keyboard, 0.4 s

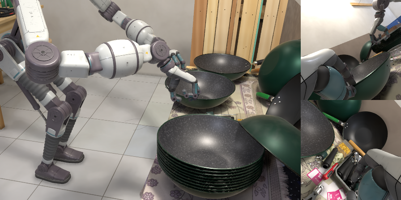R 160 645 1232, 6 98 -19, 100 -5 4, 13, tips 24 35 133, 26 82 135, 8 54 93. L 166 691 1680, 37 74 -56, -41 67 62, 0, tips 22 -54 151, 30 -71 153, 6 -72 154. Base. Camera 1347, 1 46 89, 100 -2 0

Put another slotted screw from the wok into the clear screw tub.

R> d24 f6 w90 i8 e11 l1
